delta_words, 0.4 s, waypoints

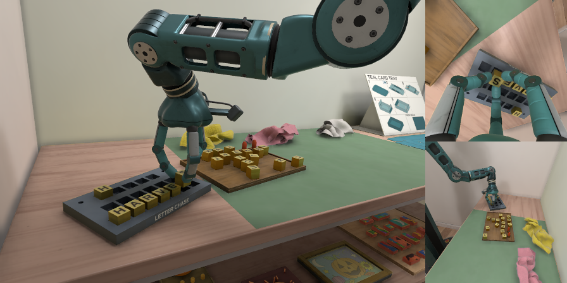R -46 194 482, 0 100 0, -59 0 -81, 21, tips 0 -17 152, 18 10 152, -16 9 152. Camera 248, 1 26 96, 100 -6 0

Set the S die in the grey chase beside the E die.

R down 9 close 15t500503499i486497494m514497494
